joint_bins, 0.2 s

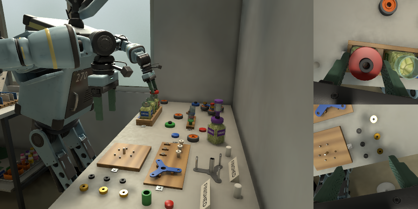R joints 126 77 -100 118 -82 95 -139, 388 -392 266, -1 1 -100, 0 -100 -1, 80. L joints 48 99 -49 138 66 -57 46, 342 397 154, 34 -3 -94, -8 -100 0, 56. Torso joints 473. Base. Camera 706 -1026 494, -23 93 -28, 97 24 0

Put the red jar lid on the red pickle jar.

128 128 128 128 128 128 128 185 127 129 126 129 125 130 130 109 128 128 128 128
